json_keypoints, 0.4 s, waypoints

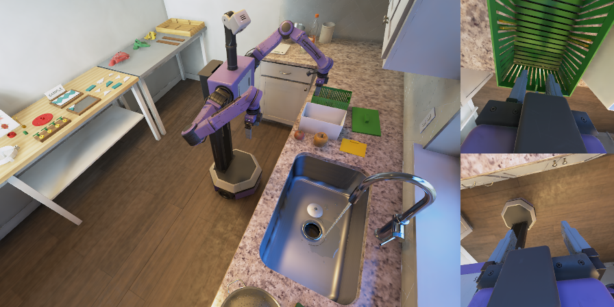R 323 -335 1160, 0 0 -100, 0 -100 0, 94. L 543 329 1022, 0 0 -100, -1 -100 0, 40. Base. Camera 635 -1089 1945, -34 55 -76, 89 45 -7
{"right": {"points": [323.1, -334.7, 1279.7, 323.1, -277.6, 1159.7, 323.2, -391.6, 1159.6]}, "left": {"points": [543.1, 328.7, 1142.4, 543.1, 298.9, 1022.4, 543.5, 358.5, 1022.4]}, "base": [0.0, 0.0, 0.000]}

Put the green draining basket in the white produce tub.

{"right": {"points": [323.0, -334.7, 1279.7, 323.0, -277.6, 1159.7, 323.1, -391.6, 1159.7]}, "left": {"points": [542.6, 329.4, 1142.3, 542.6, 319.4, 1022.3, 542.8, 339.4, 1022.3]}}
